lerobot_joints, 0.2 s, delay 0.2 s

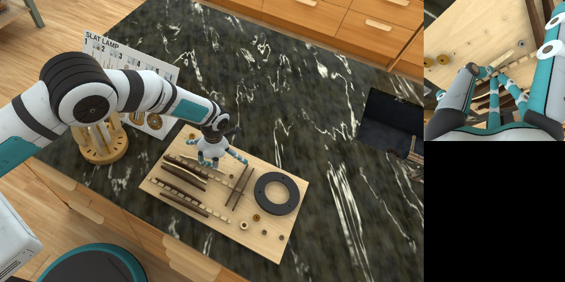R joints 13 63 74 -4 42 151, 683 -161 71, 1 -5 -100, -95 -32 1, 13, tips 0 -15 146, 113 -36 129, 8 12 147, -8 11 147, -109 -35 133. Torso joints 913. Base. Camera 267 -443 954, 45 32 -83, 66 -75 7
{"j1.pos": 13.4, "j2.pos": 63.3, "j3.pos": 73.9, "j4.pos": -4.2, "j5.pos": 41.6, "j6.pos": 151.0, "grip.pos": 8, "thumb_x.pos": 0.0, "thumb_y.pos": -14.7, "thumb_z.pos": 146.2, "index_x.pos": 112.7, "index_y.pos": -36.3, "index_z.pos": 129.4, "middle_x.pos": 8.5, "middle_y.pos": 11.8, "middle_z.pos": 146.6, "ring_x.pos": -8.1, "ring_y.pos": 11.2, "ring_z.pos": 146.9, "little_x.pos": -109.3, "little_y.pos": -35.1, "little_z.pos": 132.5, "t1.pos": 913.4, "forward.pos": 0.0, "left.pos": 0.0, "turn_left.pos": 0.0}

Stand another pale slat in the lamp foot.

{"j1.pos": 14.1, "j2.pos": 64.7, "j3.pos": 72.1, "j4.pos": -5.4, "j5.pos": 41.3, "j6.pos": 152.3, "grip.pos": 8, "thumb_x.pos": 0.0, "thumb_y.pos": -13.9, "thumb_z.pos": 146.2, "index_x.pos": 113.0, "index_y.pos": -36.3, "index_z.pos": 129.3, "middle_x.pos": 8.5, "middle_y.pos": 11.9, "middle_z.pos": 146.6, "ring_x.pos": -8.1, "ring_y.pos": 11.3, "ring_z.pos": 146.9, "little_x.pos": -113.0, "little_y.pos": -36.7, "little_z.pos": 128.5, "t1.pos": 913.4, "forward.pos": -0.1, "left.pos": 0.1, "turn_left.pos": 0.0}
